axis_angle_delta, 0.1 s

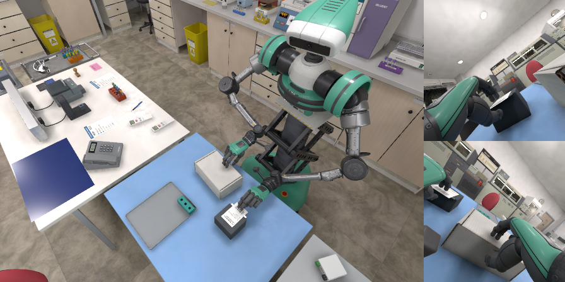R 482 -5 77, 50 0 -87, 87 -1 50, 43, tips 14 17 124, 23 76 125, 6 75 125, -10 41 66, -21 39 59. L 578 210 70, 84 11 -53, -53 -7 -85, 24, tips 15 -27 125, 24 -66 125, 6 -66 125, -10 -40 66, -21 -39 60. Base. Camera 949 535 1070, -36 -55 -75, -82 57 -2

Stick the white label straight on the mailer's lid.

right position: 0.0 0.0 0.0; gripper: 4.3; thumb: 0.0 0.0 0.0; index: 0.0 0.0 0.0; middle: 0.1 0.0 0.0; little: -0.1 0.0 0.0
left position: 0.0 0.0 -0.1; rotation: -0.62 0.63 -0.47 0.1; gripper: 2.3; thumb: 0.0 -0.3 0.0; index: 0.0 0.2 0.0; middle: 0.0 0.2 0.0; ring: 0.0 0.0 0.0; little: 0.0 0.0 0.0
base: 0.0 0.0 0.0
